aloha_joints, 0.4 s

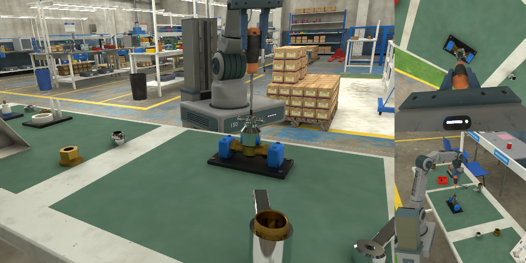R joints 12 15 -26 90 6 77 168, 460 -254 300, -1 0 -100, -44 -90 0, 31. Torso joints 536. Base. Camera 964 -731 325, -80 51 -32, 54 84 -4
[0.204, 0.258, -0.448, 1.564, 0.111, 1.353, 2.934, 0.28, 0.536, 0.000, 0.000, 0.000]

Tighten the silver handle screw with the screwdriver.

[0.257, 0.249, -0.378, 1.550, 0.085, 1.366, 2.415, 0.19, 0.536, 0.000, 0.000, 0.000]
